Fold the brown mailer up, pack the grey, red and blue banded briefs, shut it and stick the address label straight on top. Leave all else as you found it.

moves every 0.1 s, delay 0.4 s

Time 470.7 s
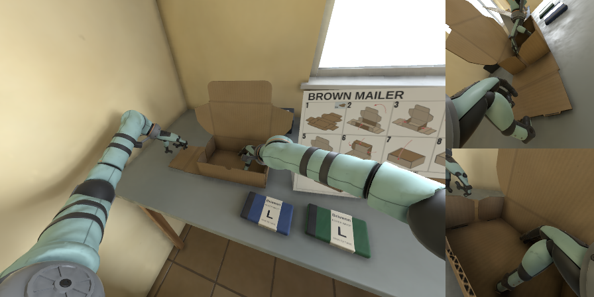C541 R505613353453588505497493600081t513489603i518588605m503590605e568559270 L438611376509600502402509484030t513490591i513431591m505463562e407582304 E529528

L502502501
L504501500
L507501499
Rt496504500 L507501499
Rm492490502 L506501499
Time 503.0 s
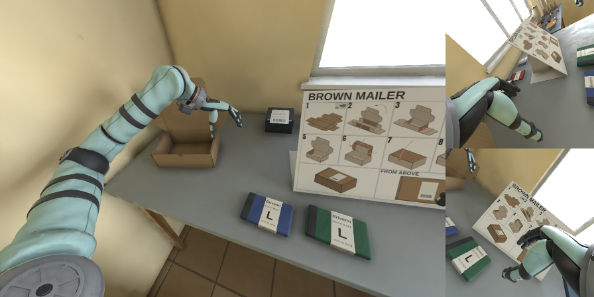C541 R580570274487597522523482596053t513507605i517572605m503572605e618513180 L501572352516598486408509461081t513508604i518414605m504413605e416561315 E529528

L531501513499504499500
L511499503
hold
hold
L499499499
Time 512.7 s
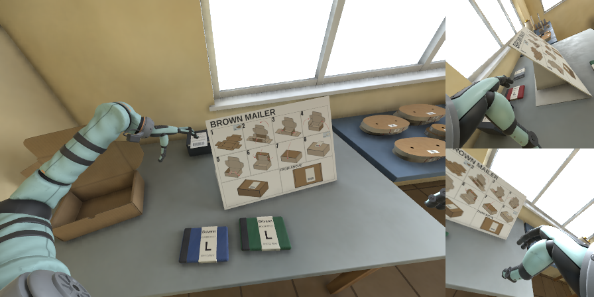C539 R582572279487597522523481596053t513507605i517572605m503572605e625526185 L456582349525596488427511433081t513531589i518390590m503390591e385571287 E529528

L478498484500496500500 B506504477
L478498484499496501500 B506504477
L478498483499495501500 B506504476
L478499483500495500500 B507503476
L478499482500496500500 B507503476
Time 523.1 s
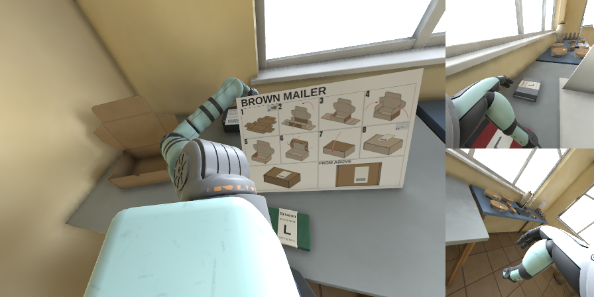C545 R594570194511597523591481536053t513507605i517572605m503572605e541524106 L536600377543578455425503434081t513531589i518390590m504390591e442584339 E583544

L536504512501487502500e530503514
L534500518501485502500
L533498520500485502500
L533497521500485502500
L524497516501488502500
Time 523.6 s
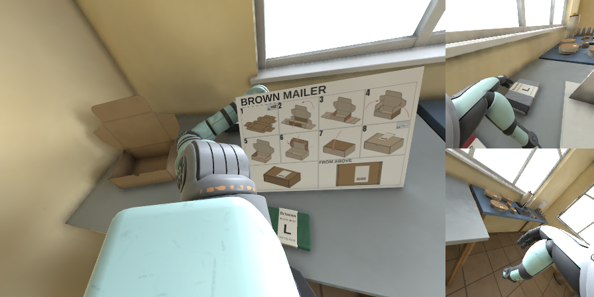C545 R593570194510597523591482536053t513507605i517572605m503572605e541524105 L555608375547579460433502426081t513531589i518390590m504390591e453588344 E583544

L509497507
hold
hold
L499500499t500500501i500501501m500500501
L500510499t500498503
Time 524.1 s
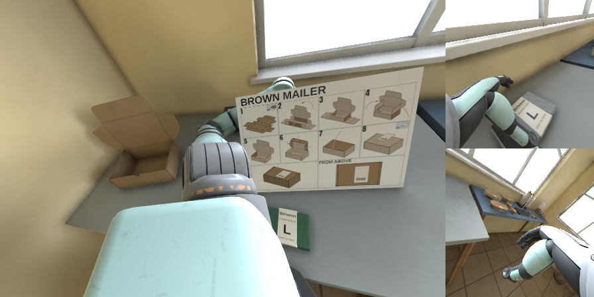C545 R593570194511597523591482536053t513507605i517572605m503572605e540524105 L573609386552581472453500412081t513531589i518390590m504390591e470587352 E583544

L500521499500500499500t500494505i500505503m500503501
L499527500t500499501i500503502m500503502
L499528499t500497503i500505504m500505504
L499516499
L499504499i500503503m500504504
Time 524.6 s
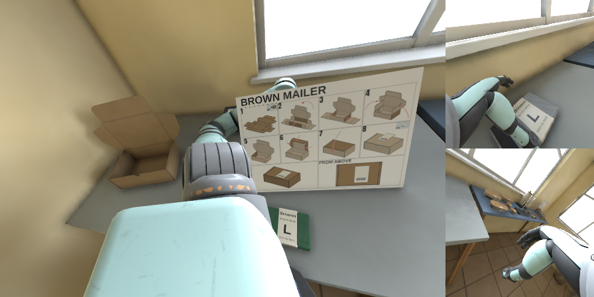C545 R593570194511597523591481536053t513507605i517572605m503572605e541524105 L573611386552581473455500411081t513531590i518391591m504390591e471588351 E583544

Lt499497502
Lt499495502i500504502m500503501
Lt499495502i500505502m499504501
Lt499496502i500504502
L500499500m499504502
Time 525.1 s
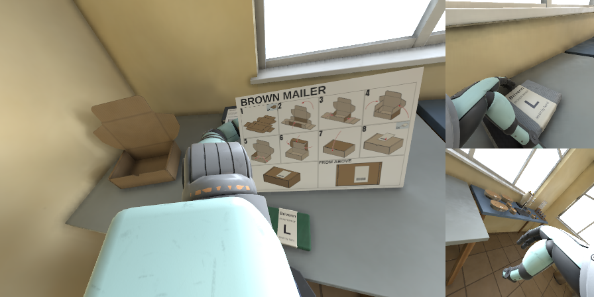C545 R593569194511597523591481536053t513507605i517572605m503572605e541524105 L573621386553581473454501411081t514527594i518397595m504394595e471594348 E583544

Lt499496503i500502501
Lt499498501i500501500m499503501
L499499500t499498501i500501500m499503501
L499499500499500501500t499498501i500501501m499503502
L499498499t499498501m499504502
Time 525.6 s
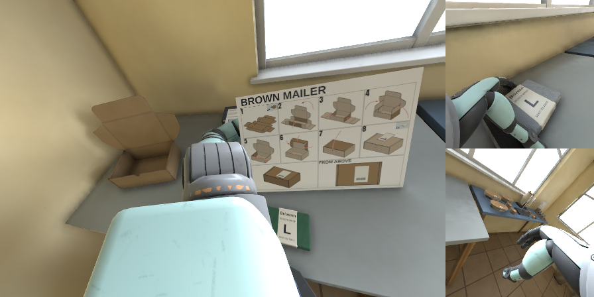C545 R593570194511597523591481536053t513507605i517572605m503572605e541524106 L574621386553581474455501411081t514524595i518402598m504396596e471594348 E583544

Lt499498501i500502501
Lt499497502i500503502m499505503
Lt499496502i500503502
Lt500495502i500504502m499505503
L499499499t500494503i500506503m499506503
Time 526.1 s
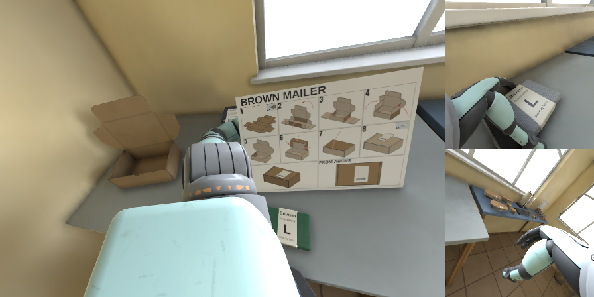C545 R593570194511597523591481536053t513507605i517572605m503572605e541524105 L573621386552581474455500411081t513520597i517403599m505397597e471593349 E583544

Lt500493503i500507503m499507503
L500499499t500493503i500507503
L500499499t500491504i500508503m498507503
Lt500491503i500509503m498507502
Lt500489503i500510503m498507502
Lt501488503i500511503m498508502
L499498499t501488504i499512504m498507503
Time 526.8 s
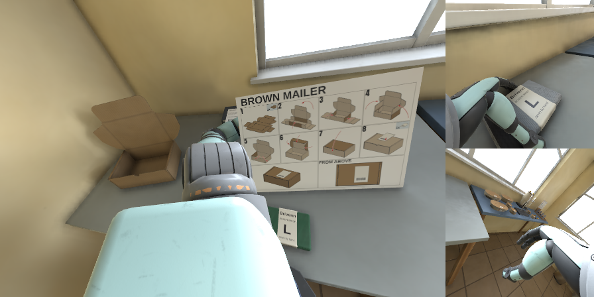C545 R593570194511597523591481536053t513507605i517572605m503572605e541524106 L574621386553581474455500411081t513516600i518405601m505400599e471593349 E583544

L499490499t501488504i499512504m498508503
L499480499t501488503i499513504
L499475499t501487503m500505502
L498476499t501487503i499515504m500504502
L499483499t501486503
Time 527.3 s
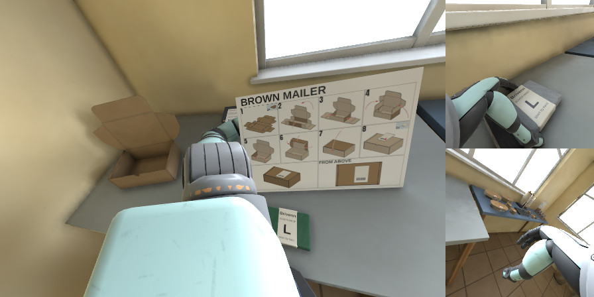C545 R593570194511597523591481536053t513507605i517572605m503572605e541524106 L574620386553581474455500411081t513513601i518407602m505404600e471593349 E583544

Li499515505m500504501
hold
hold
L482497489500507499500e483502495
L465495479500514498500e466501489
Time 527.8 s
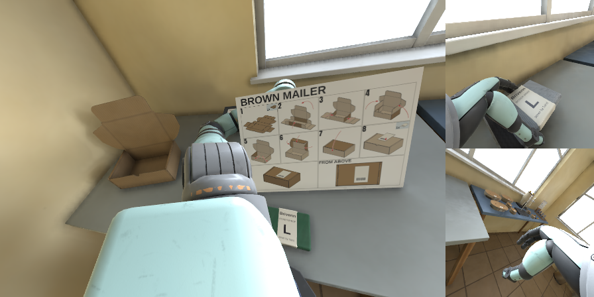C545 R593569194511597523591481536053t513507605i517572605m503572605e541524105 L573611386552581473455500411081t514512602i517408602m503411604e470588352 E583544

L459494476500517497500
L459494477500517497500
L459491484500515498500
L459486492499512498500
L459481500499509498500e475494488
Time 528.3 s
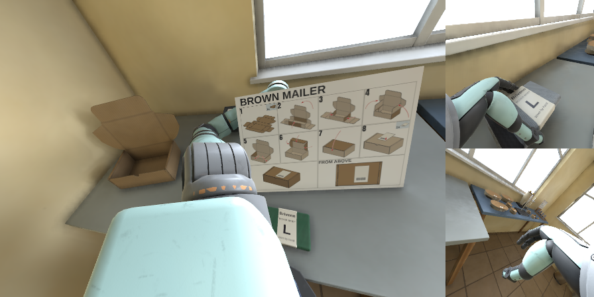C545 R593570194510597523591482536053t513507605i517572605m503572605e540524105 L566610381550580468446500416081t514511602i517408603m503411604e462588349 E583544

L459477507499507499500
L460476510499505500500t500489502i500515504m501504501
L460476511499505500500
L460476511499505499500
L460476510499504499500
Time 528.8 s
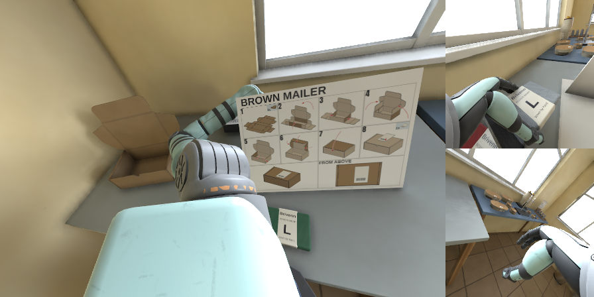C545 R593570194510597523591482536053t513507605i517572605m503572605e541524105 L544604374545578457427503431081t514511602i517408603m503411604e445585341 E583544

L459477508500504501500
L458480503502504502500
L459488492506504504500
L460495481509503507500e476497474
L461500473511502508500e474500467
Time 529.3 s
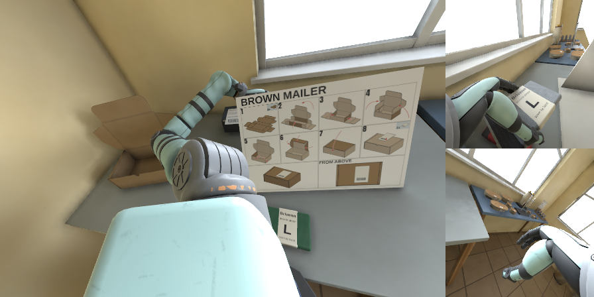C545 R593569194511597523591481536053t513507605i517572605m503572605e541524105 L522592380542577452422504438081t514511602i518408603m504412605e435578337 E583544

L463503470512502508500e474499462
L464504469512502509500e477501460
L464504469511502508500e483509459
L464502470506501505500e487513458
L463500471500499501500e488508457
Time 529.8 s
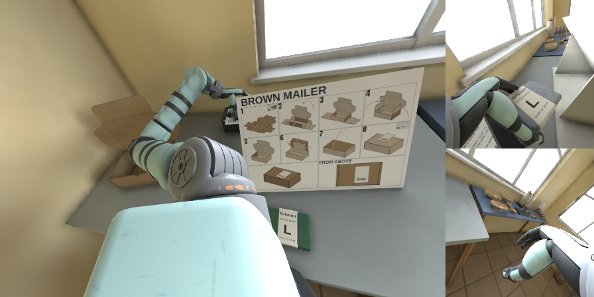C545 R594570194511597523591482536053t513507605i517572605m503572605e541524105 L499588372530588463418504443081t514511602i518408603m504412605e421574320 E583544

L462497471494497496500e491504458
L461495471489496493500e493502460
L461494472487496492500e494499462
L464494475487496492500t500490502i499513503m499504501e497500468
L477496484492498495500e500501482
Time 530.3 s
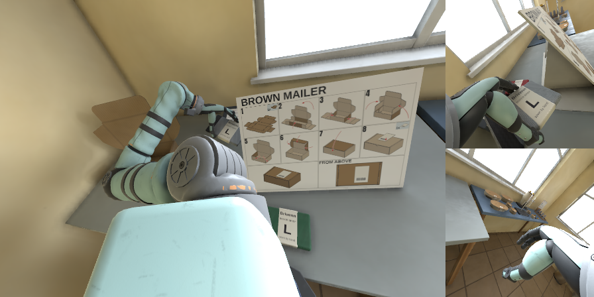C545 R594570194510597523591482536053t513507605i517572605m503572605e541524106 L481590358522594474418504443081t514511602i518408603m504412605e415578301 E583544

hold
L499498500498500500500
hold
L499499500
B500500508
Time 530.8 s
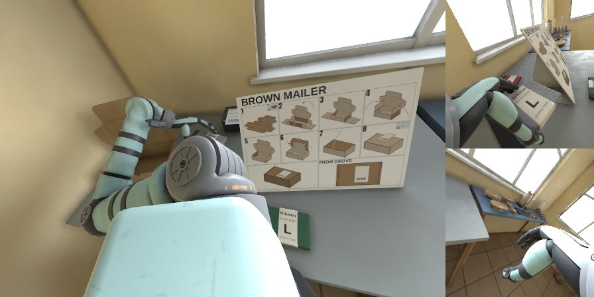C545 R594570194511597523591481536053t513507605i517572605m503572605e541524106 L464587344536584460422504437081t514511602i518408603m503412605e414580283 E583544

B500500521
B500500535
B500500548
B500500559
B500500566
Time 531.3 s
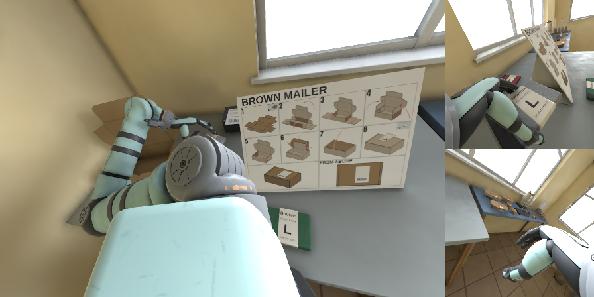C545 R594570194511597523591481536053t513507605i517572605m503572605e541524106 L464587344536584459422503437081t514511602i518408603m503412605e413579283 E583544

B500500570
B500500570
B500500567
B500500561
B500500552
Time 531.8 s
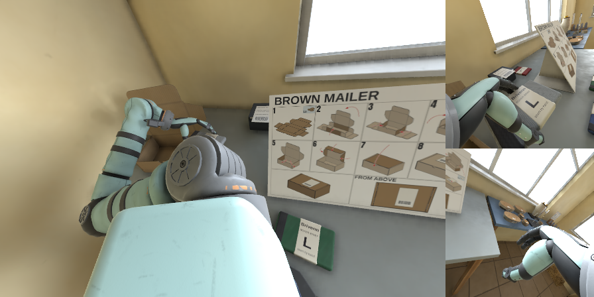C545 R594570194511597523591481536053t513507605i517572605m503572605e541524106 L464587344536584459422503437081t514511602i518408603m503412605e413579283 E583544

B500500541
B500500527
B500500511
hold
hold
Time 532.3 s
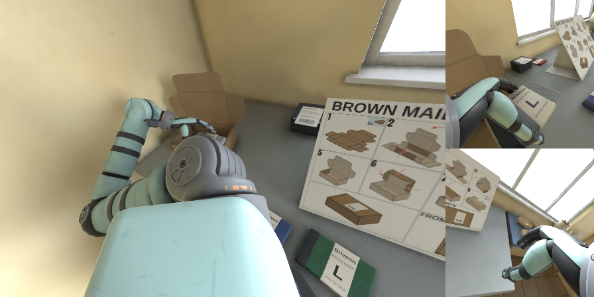C545 R594570194511597523591482536053t513507605i517572605m503572605e541524106 L464587344536584459422503437081t514511602i518408603m503412605e413579283 E583544

L504502517500499501500 B500500500
L509505535500498501500
L511506542500498501500
L511507542500497502500e510508539
L512506541e512508537
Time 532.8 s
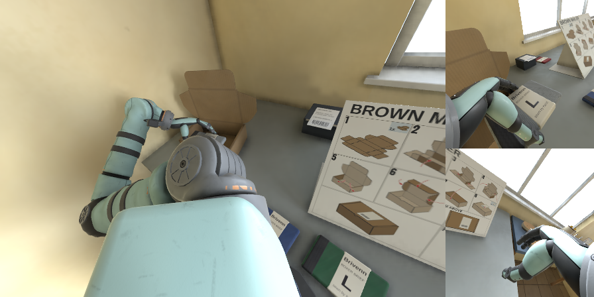C545 R594570194511597523591481536053t513507605i517572605m503572605e541524106 L464587344536584459422503437081t514511602i518408603m503412605e413579283 E583544

L511505537501497501500
L506503522
L501500507
hold
hold
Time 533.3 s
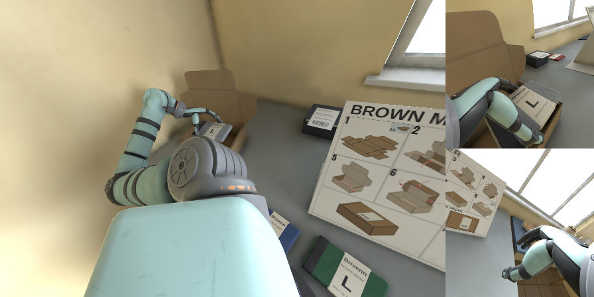C545 R594570194511597523591481536053t513507605i517572605m503572605e541524106 L469592365536584459424500434081t514511602i517408603m503412605e417581304 E583544

L500515500
L500533500
L499539500e512528492
L499538500501500501500e513527493
L499529499e511520495
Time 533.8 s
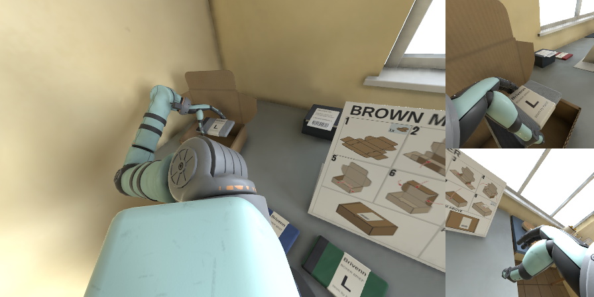C545 R594570194511597523591481536053t513507605i517572605m503572605e542524106 L471593371536585461426500433081t514511602i517408603m503412605e419582309 E583544

L499520499
L499517500
L499515500
L499508499
hold
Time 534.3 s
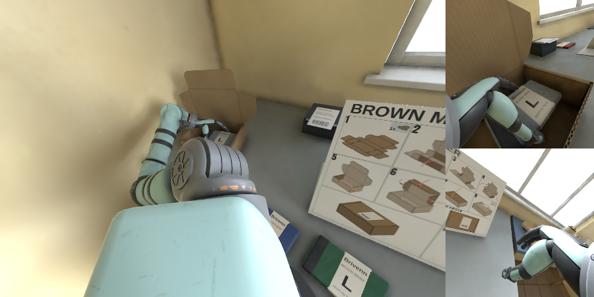C545 R594570194511597523591482536053t513507605i517572605m503572605e541524105 L471612371536585461426500433081t514511602i517408603m503412605e424594305 E583544

hold
hold
Lt499478503i499520505m501509501
Lt500465502i499529505m501514501
L499500500t500464501i499530504
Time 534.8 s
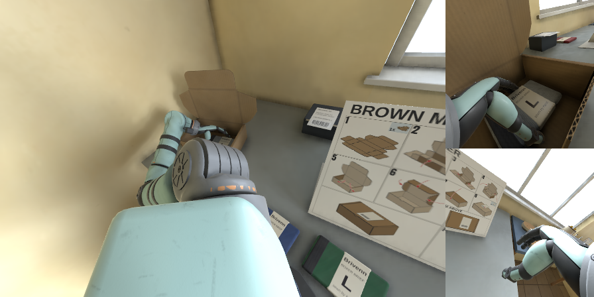C545 R594570194511597523591481536053t513507605i517572605m503572605e541524106 L471619371536585462426501433081t514511602i517408603m503412605e427598304 E583544

L499500500499500500500t502462501i499532504m500516501
Lt502464501i499530504
Lt502474502i499522504m499511501
Lt500492501i499507502m500503500
Lt500496502i500505502m500505500
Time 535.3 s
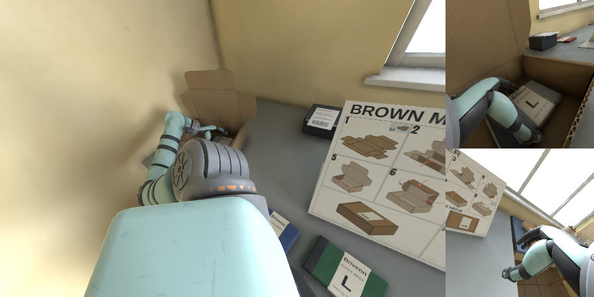C545 R594570194511597523591481536053t513507605i517572605m503572605e541524106 L471619371536585462426501433081t512508603i518410604m504413605e427598304 E583544

L500500499499500500500i500505502m500504500
L500500500t500495502i500505502m500504501
Lt500495501i499503501m500502500
Lt500497499i499500499m500499500
Lt499500498i499496497m500495500
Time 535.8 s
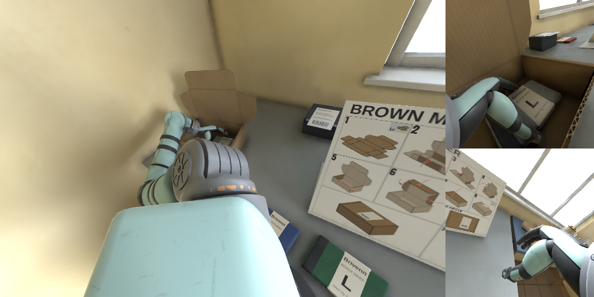C545 R594570194511597523591481536053t513507605i517572605m503572605e541524106 L471619371536585461426500433081t512511603i518409603m504413605e427598304 E583544

Lt498500497i499494496
Lt498500498i500494495m499495500
L500487500t498499499i500495495
L500469500t501499501i500501499
L499459499t502501501m500498498e487477508
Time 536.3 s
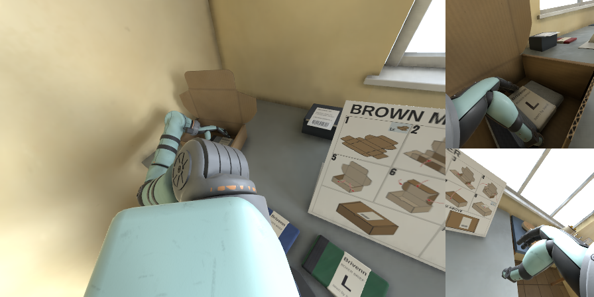C545 R594570194511597523591481536053t513507605i517572605m503572605e541524106 L471619371536585461426500433081t512513601i518408603m505411605e427598304 E583544

L499457498t502503500i500500501m500496496e488476508
L498462491502503501500t501505499i500498499m500495496e488478502
L496469481505506502500i500499499m499497498
L494478471507508503500t500506497i500495497m499495497
L493486465508510503500t500504498i500498499m500499499
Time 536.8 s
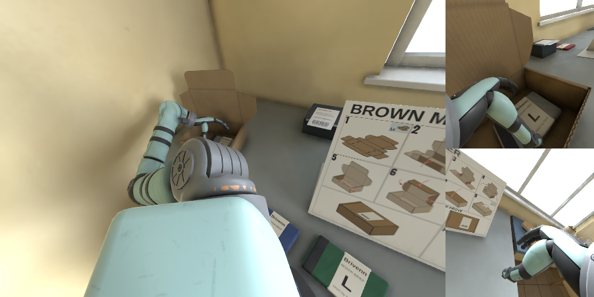C545 R594570194511597523591481536053t513507605i517572605m503572605e541524106 L471606371535585461426500433081t512513600i517406600m504407604e423591306 E583544

L492490463508511503500t499506497i500494496m500494496e492497471
L492492463508510504500t500505497i500495497e495499472
L494494475505507503500t501504497
L497497490502504501500
hold
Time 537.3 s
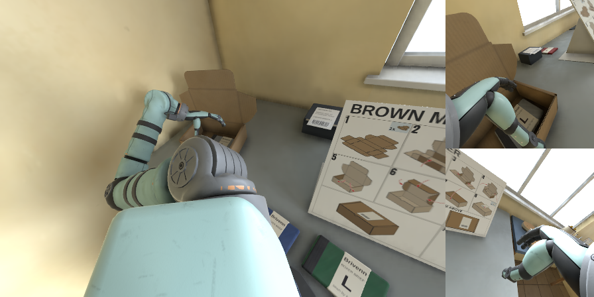C545 R594570194511597523591481536053t513507605i517572605m503572605e541524106 L469593358525591467418503443081t512520598i518401598m504401600e416583299 E583544

L499500500
hold
R498494500e500499499 L499495499e493484496
R498486499500500499500e499495499 L498488499500500499500e484460493
R498479499e498489499 L498481500e480446493
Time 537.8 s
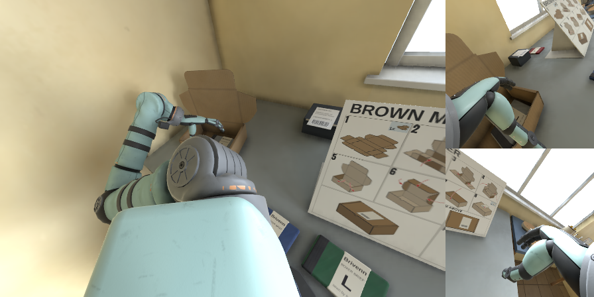C545 R594569194511597523591481536053t513507605i517572605m503572605e541524106 L467592349519594472413503451081t513525594i518397595m504396596e415582291 E583544

R497474499e499487499 L497476500e482444496
R498474500e499486499 L498475500e486456499
R500479500e499485500 L499479500e491474502
R500482500e500487500 L500481500e494484503
R501481500e500487500 L501480500e494484504
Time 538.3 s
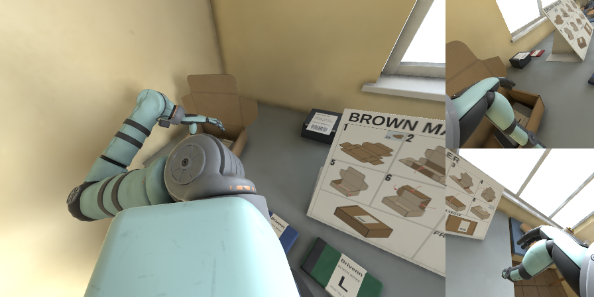C545 R597568194511597523591481536053t513507605i517572605m503572605e545527106 L471591350520594472413503451081t513525594i518397595m504396596e412568289 E583544

R501482500e501488501 L501480500e494485504
R501488500e502492500 L500486500e496489504
R501495500500500501500e503499500 L500493500e499494502
Re502503500 Le500499501
R501500500 L501499500
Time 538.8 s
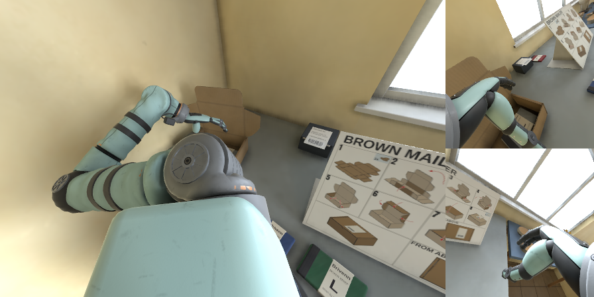C545 R604570195511597523591481536053t513507605i517572605m503572605e551532107 L478593351520594472413504451081t513525594i518397595m504396596e415569291 E583544

hold
hold
B500500499
B500500492
B500500479
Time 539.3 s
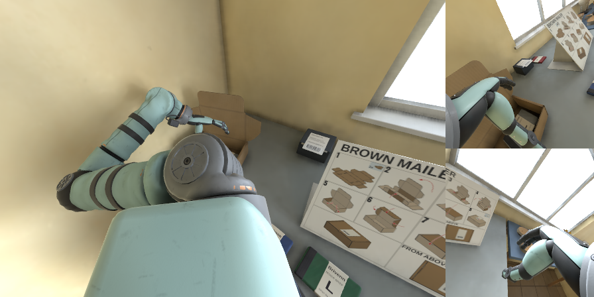C545 R607573195510597523592482536053t513507605i517572605m503572605e554536107 L480595351520594472413504451081t513525594i518397595m503396596e416571292 E583544

B500500464
B500500451
B500500440
B500500433
B500500431
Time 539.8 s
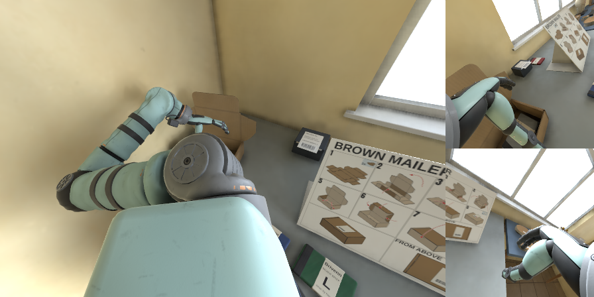C545 R607572195510597523592482536053t513507605i517572605m503572605e556535108 L480595351520594472413504451081t513525594i518397595m503396596e416571291 E583544

B500500432
B500500436
B500500444
B500500455
B500500468
